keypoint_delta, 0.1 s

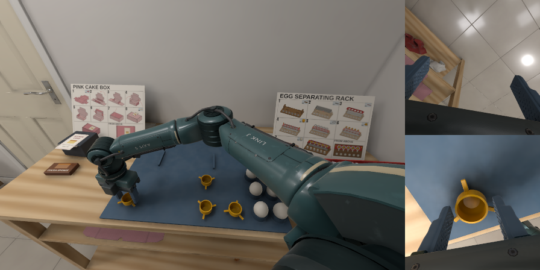R -257 469 292, 0 100 -1, 97 0 -23, 54. L -553 302 -84, 0 100 0, -86 0 -51, 110. Base. Head -31 35. Camera 510, 0 58 81, 100 0 0

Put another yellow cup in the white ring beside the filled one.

R500500500517499496482499504 L500500500
